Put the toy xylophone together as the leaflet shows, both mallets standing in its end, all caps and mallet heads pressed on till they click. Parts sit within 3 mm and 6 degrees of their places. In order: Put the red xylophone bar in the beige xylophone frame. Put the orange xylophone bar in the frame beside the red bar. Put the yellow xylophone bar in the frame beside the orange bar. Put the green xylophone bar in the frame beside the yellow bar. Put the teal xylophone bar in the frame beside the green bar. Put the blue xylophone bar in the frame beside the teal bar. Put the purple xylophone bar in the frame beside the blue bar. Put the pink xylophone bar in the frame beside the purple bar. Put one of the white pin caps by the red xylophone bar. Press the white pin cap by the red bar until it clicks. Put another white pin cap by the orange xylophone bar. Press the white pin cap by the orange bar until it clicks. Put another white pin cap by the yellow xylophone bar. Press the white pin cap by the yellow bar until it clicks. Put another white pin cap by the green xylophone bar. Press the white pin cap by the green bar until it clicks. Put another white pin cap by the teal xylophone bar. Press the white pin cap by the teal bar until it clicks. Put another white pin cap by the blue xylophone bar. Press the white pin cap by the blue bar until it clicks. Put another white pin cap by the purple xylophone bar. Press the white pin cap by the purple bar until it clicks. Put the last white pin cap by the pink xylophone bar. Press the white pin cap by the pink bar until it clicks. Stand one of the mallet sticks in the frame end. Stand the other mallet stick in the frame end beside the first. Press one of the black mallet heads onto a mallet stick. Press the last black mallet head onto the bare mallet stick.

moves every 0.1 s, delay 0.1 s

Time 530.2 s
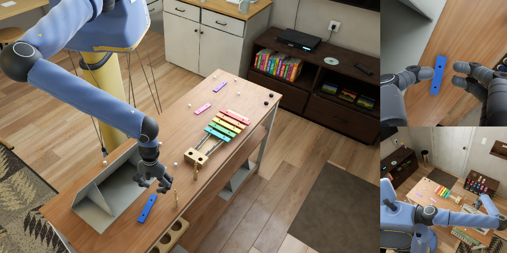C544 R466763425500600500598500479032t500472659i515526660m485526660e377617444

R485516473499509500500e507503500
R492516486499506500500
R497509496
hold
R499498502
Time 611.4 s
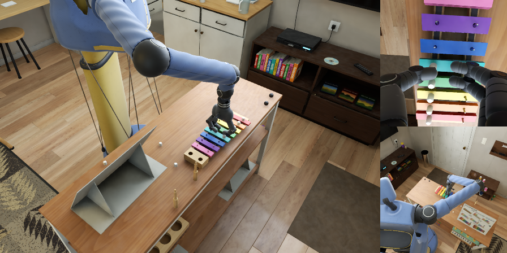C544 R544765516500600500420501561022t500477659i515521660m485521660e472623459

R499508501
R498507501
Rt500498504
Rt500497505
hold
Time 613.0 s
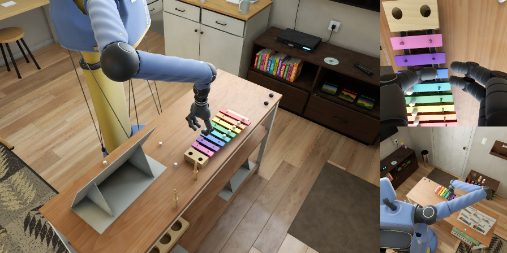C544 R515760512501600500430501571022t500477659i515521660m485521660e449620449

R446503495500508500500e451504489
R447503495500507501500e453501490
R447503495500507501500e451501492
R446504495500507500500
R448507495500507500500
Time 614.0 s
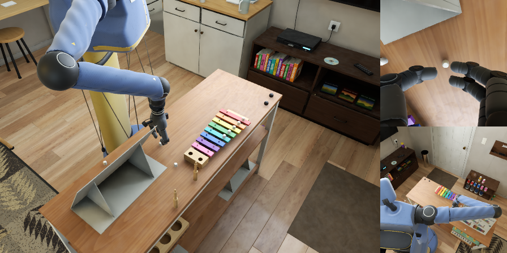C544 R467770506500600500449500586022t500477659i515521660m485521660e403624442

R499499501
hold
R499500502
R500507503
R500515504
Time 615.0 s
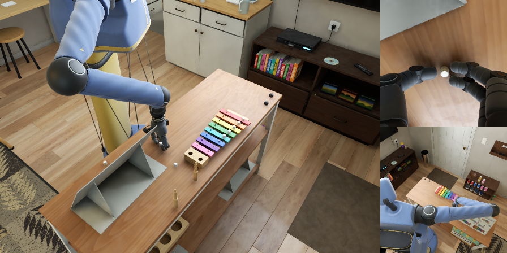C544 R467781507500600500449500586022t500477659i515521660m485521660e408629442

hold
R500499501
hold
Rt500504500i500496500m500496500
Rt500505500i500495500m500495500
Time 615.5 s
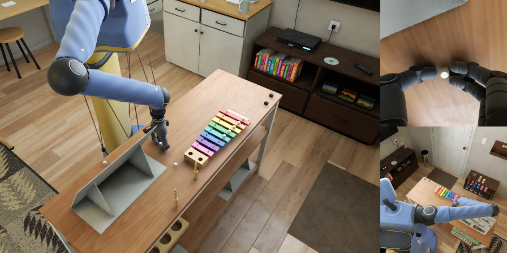C544 R467781507500600500449500586022t500477659i515521660m485521660e408629442

R499498501m500495500
Rt500504500i500495500m500495500
Rt500503500i500495500m500495500
Rt500504499i500495500m500495500
Rt500504499i500495500m500495500
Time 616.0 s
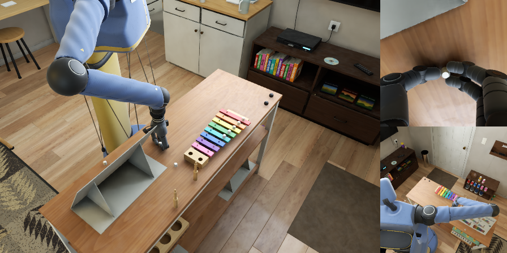C544 R467781507500600500449500586008t500484659i515514660m485513660e408629442

Rt500499500i500501500m500495500
Rt500500499i500499499m500499499
Rt500501499
Rt500503498i500498499
R499495501t500503499
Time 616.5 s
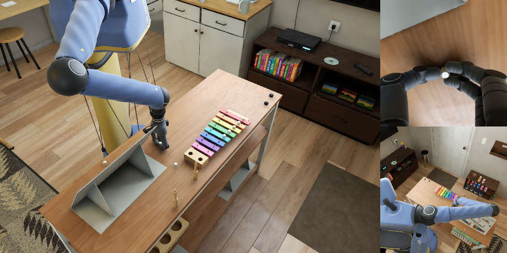C544 R467781507500600500449500586006t500484659i515512660m485511660e408629442

R501490501m500499500
R508482501500499500500
R518475501500497500500t500501500
R532475500500495500500m500498499
R544480499500493501500
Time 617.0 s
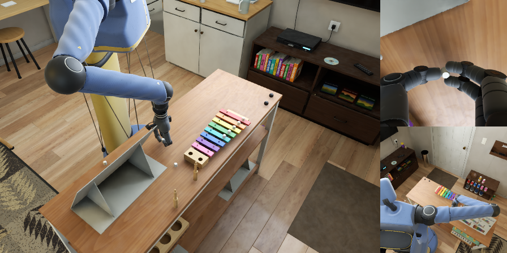C544 R472773507501600500447500585005t500485658i515512660m485512660e407627442

R551485498500492501500e539499503
R552489498500493501500e541499504
R551490499499493500500e539498504
R550490499499492499500e538498506
R550489499499492500500
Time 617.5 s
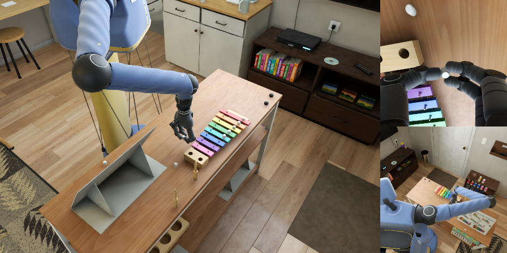C544 R500766506500600500435500576005t500485659i515512660m485512660e427627444

R550490499499493500500
R551491499500493500500
R552491498500493499500
R550494498499493499500e537498512
R547498499499493499500e539497514
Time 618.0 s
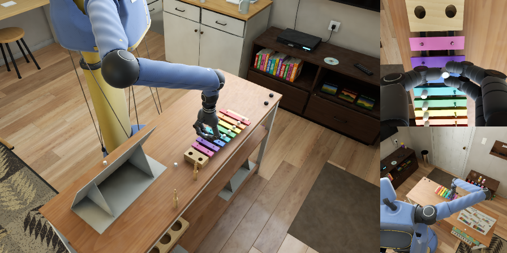C544 R529762504500600500425500566005t500485659i515512660m485512660e448626449

R535505500499494500500e530503512
R520509500e518506508
R508506500500499499500e508505504
R501501501e499505500
Re497504499
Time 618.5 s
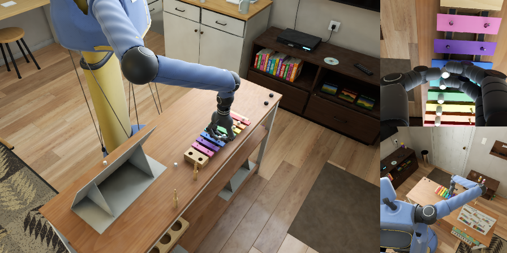C544 R543765504500600500420500561005t500485659i515512660m485512660e462626455

hold
hold
R499500501
R498502501
R498503501
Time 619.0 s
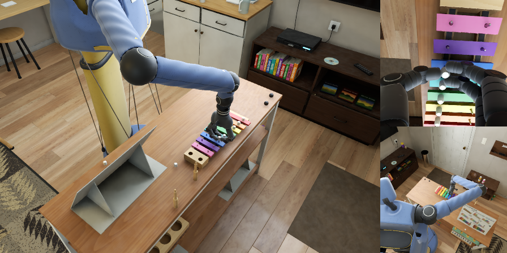C544 R542766504500600500421500561005t500485659i515512660m485512660e462627455

R499503501
R500504501
R500505501
R499505502
R499504502
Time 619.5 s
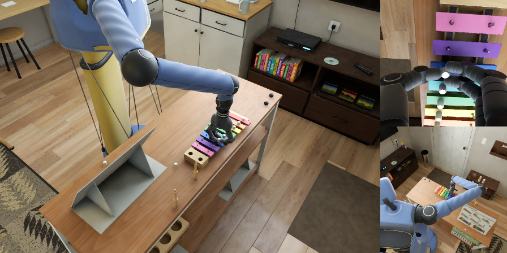C544 R542769504500600500421500561005t500485659i515512660m485512660e462629455

hold
hold
hold
hold
R499498501i500499500
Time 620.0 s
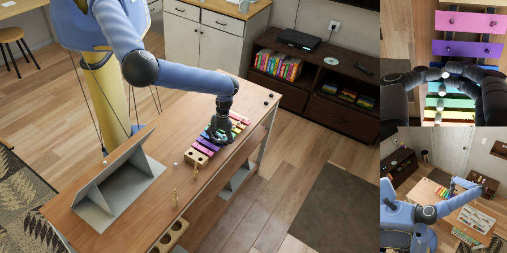C544 R542770504500600500421500561005t500485659i515512660m485512660e462629455

R499497501t500501500m500499500
Rt500499500i500501500m500501500
Rt500498500i500502500m500502500
R499497501t500496500i500504500m500504500
R499496501t500495500i500505500m500505500
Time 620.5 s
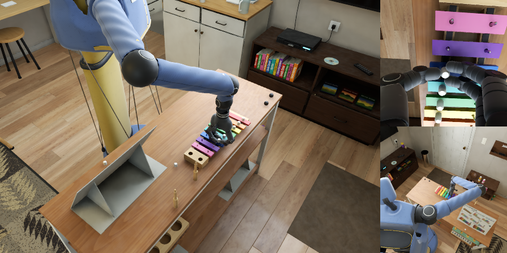C544 R542770504500600500421500561008t500483659i515514660m485513660e462629455

R499493501t500494500i500507500m500508500
R499489502t500496500
R496487504
R493489506
R488493510e496497498
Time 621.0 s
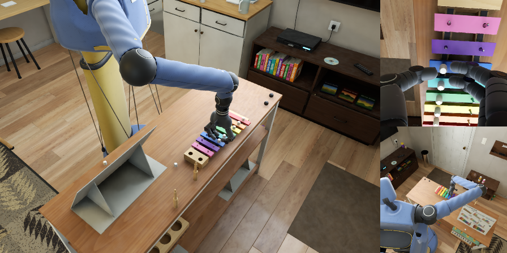C544 R541766505500600500421500561022t500477659i515521660m485521660e461628454

R485498512e496498498
R490504508
R496508503
R499509501
R499508501
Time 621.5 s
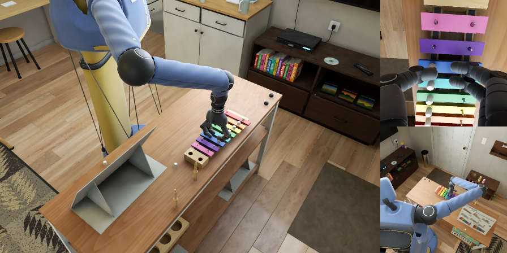C544 R537767508500600500421501561021t500478657i515521660m485522660e460628454

R498507502
Rt500498504
R498506502
Rt500497505
R497505502t500497506
R497499502t500496507
R496491502
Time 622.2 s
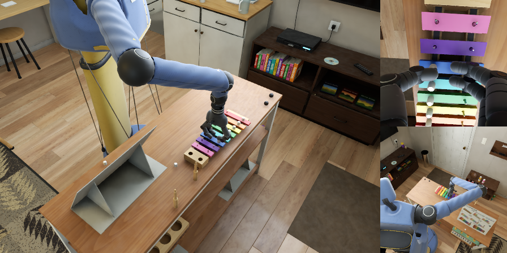C544 R537767508501600499421502561021t500478656i515521660m485522660e460628454

R490480502501498501500t500497505
R480471503501496501500t500499501
R464473505500495501500t500502498
R451481507500494501500t500502497e464491487
R445488508500493500500t500502497e460495488
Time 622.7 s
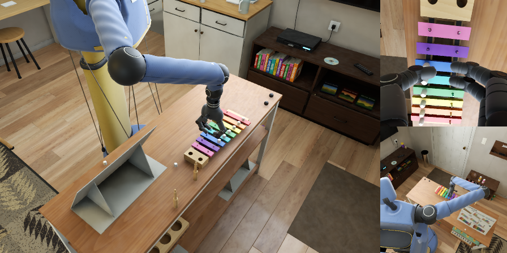C544 R528757509500600500418500557024t500475662i515521660m485522660e451624450

R444494508500493501500e459497488
R443497507500494501500e457501490
R444496507500494501500e455499490
R443496505500493501500
R443495502500493501500
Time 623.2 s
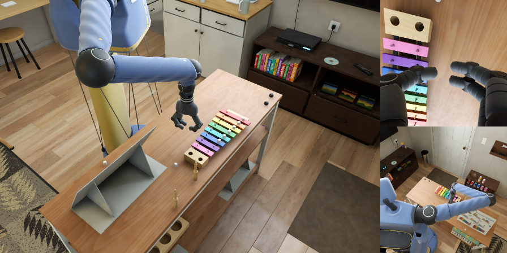C544 R498754512501600500411501546022t500477659i515521660m485522660e428622444

R443496499501493501500
R443496497501493501500
R445496493500494501500
R445496489500494501500
R446495486500493500500
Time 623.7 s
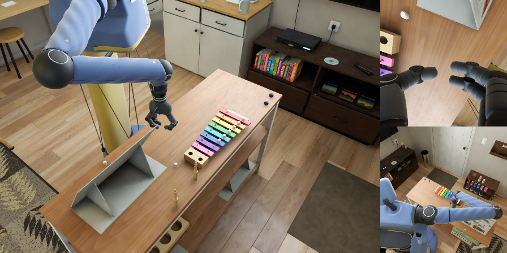C544 R467752510500600500406500534022t500477659i515521660m485522660e396622442

R447495484500493500500e420492516
R449496480500494501500e421494520
R452496478500494501500e422494524
R453496475500494500500
R452496472500494500500
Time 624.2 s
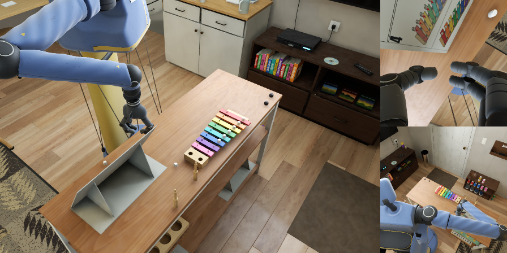C544 R439750499500600500402500522022t500477659i515521660m485522660e355618451

R452496471500494501500
R453498471500494501500e439490539
R455505472500493500500e448493536
R457515473499493500500e459496531
R465528478499494500500e478501517
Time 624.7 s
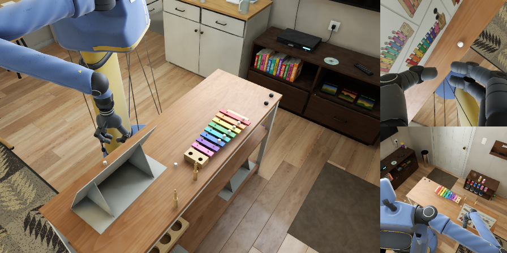C544 R414750482500600501400500510022t500477659i515521660m485522660e320612470

R476539485500494500500e494508504
R487537491500495500500
R495528497499497500500e506510495
R500515500e504509496
Re502503497
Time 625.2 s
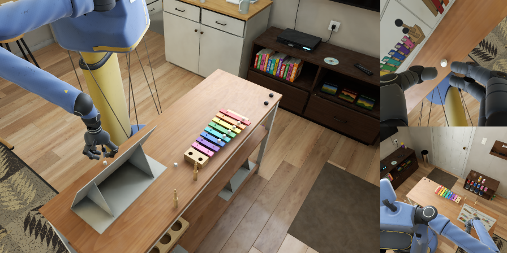C544 R402768474500600501400500500022t500477659i515521660m485522660e316615473

hold
hold
hold
hold
R501499501
R502499501
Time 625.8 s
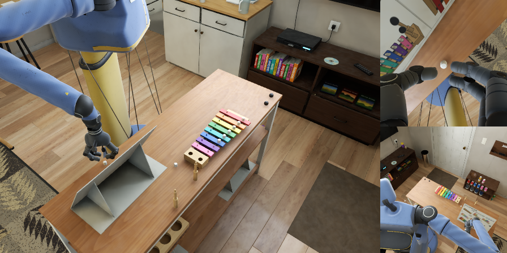C544 R402770474500600500400500500022t500477659i515521660m485522660e316615473

hold
hold
hold
R501507502
R501516502
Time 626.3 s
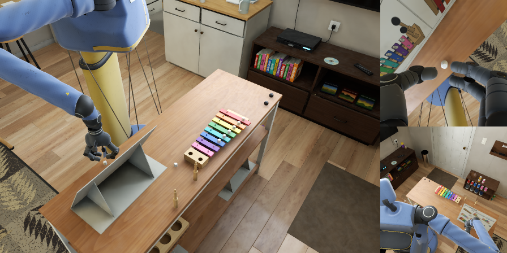C544 R402770474500600500400500500022t500477659i515521660m485522660e316615472

R501521501e509512493
R501521501e509512493
R501515501e508509495
R500509501
hold
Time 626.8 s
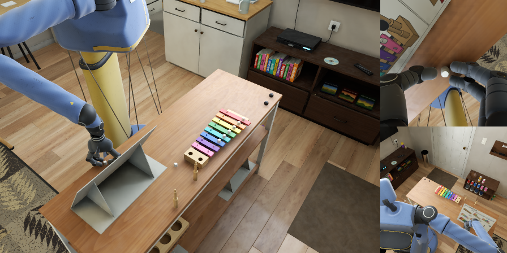C544 R402780475500600500400500500022t500477659i515521660m485522660e321620469

R500500502
R500499501
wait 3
Rt500505500i500495500m500495500
hold
Ri500495500m500495500
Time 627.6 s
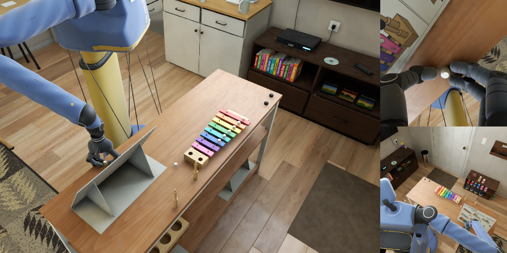C544 R402781475500600500400500500020t500478659i515520660m485521660e322620468

Rt500503500i500495500m500495500
Rt500503500i500495500m500495500
Rt500503500i500495500m500495500
Rt500504500i500495500m500495500
Rt500499500i500500499m500494500
